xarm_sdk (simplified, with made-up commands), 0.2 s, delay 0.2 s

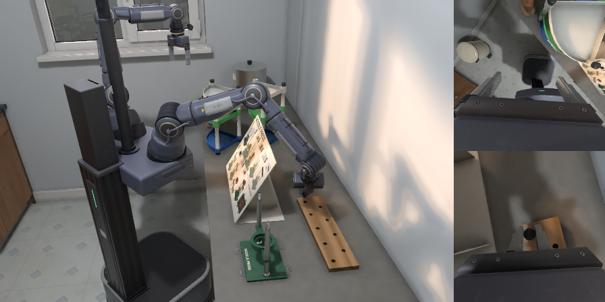R 362 -629 64, 37 32 -87, 66 -76 0, 22. L 415 162 444, 0 0 -100, 0 -100 0, 110. Base. Camera -700 -1262 936, 61 62 -49, 70 -72 -3
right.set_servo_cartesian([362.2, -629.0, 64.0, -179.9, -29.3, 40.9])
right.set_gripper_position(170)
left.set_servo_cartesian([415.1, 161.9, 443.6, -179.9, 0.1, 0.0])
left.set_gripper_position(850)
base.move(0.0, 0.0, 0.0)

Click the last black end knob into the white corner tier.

right.set_servo_cartesian([383.8, -596.4, 98.7, -179.9, -29.3, 39.8])
right.set_gripper_position(2)
left.set_servo_cartesian([415.1, 161.7, 443.7, -180.0, 0.1, 0.0])
